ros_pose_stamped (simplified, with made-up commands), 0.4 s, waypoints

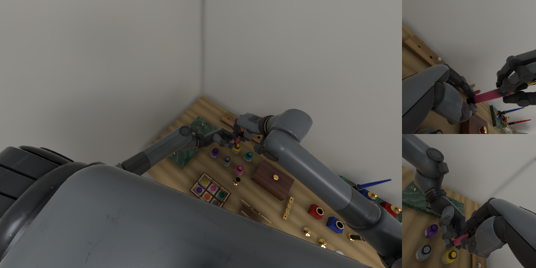R 435 -19 212, 0 3 -100, 60 80 2, 6, tips 17 35 123, 24 56 124, 6 58 124, -14 43 57. L 439 -12 137, -17 -98 -1, -95 17 28, 0, tips 16 -35 122, 24 -58 124, 6 -44 67, -13 -40 59. Base. Head 20 60. Camera 113 22 729, 47 17 -87, 34 -94 0
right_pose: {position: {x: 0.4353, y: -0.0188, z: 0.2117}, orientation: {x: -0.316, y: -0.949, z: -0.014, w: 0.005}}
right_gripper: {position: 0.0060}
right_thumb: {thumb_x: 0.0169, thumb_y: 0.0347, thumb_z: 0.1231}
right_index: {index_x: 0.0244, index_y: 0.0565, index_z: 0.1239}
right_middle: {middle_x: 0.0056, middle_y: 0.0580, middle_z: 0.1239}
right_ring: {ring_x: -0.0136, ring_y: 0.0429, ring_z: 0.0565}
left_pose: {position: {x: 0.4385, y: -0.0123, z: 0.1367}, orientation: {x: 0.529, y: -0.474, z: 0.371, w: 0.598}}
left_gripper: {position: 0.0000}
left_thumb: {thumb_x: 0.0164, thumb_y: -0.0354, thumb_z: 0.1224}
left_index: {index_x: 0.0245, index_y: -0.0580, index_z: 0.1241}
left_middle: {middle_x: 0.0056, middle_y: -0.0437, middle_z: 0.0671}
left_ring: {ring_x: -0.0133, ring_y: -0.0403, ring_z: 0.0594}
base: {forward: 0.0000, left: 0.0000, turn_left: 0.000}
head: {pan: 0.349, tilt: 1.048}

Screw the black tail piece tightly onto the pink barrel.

right_pose: {position: {x: 0.4359, y: -0.0169, z: 0.2113}, orientation: {x: -0.670, y: -0.742, z: -0.017, w: -0.004}}
right_gripper: {position: 0.0000}
right_thumb: {thumb_x: 0.0179, thumb_y: 0.0466, thumb_z: 0.1192}
right_index: {index_x: 0.0244, index_y: 0.0529, index_z: 0.1226}
right_middle: {middle_x: 0.0056, middle_y: 0.0500, middle_z: 0.1200}
right_ring: {ring_x: -0.0135, ring_y: 0.0430, ring_z: 0.0565}
left_pose: {position: {x: 0.4386, y: -0.0120, z: 0.1370}, orientation: {x: 0.528, y: -0.474, z: 0.372, w: 0.598}}
left_thumb: {thumb_x: 0.0180, thumb_y: -0.0450, thumb_z: 0.1193}
left_index: {index_x: 0.0236, index_y: -0.0475, index_z: 0.1201}
left_middle: {middle_x: 0.0056, middle_y: -0.0448, middle_z: 0.0636}
left_ring: {ring_x: -0.0132, ring_y: -0.0413, ring_z: 0.0575}
head: {pan: 0.347, tilt: 1.046}
